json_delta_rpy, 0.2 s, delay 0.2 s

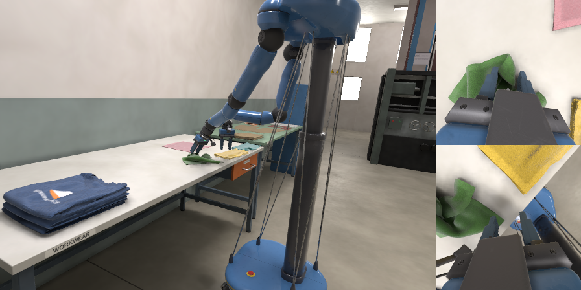R 431 -136 891, 0 0 -100, -71 -71 0, 46. L 615 -52 852, 50 0 -87, -23 -96 -13, 41. Base. Camera -317 1426 1266, 45 -87 -20, -88 -47 7

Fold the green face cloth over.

{"left": {"position": {"x": -0.4, "y": 0.3, "z": 3.9}}}
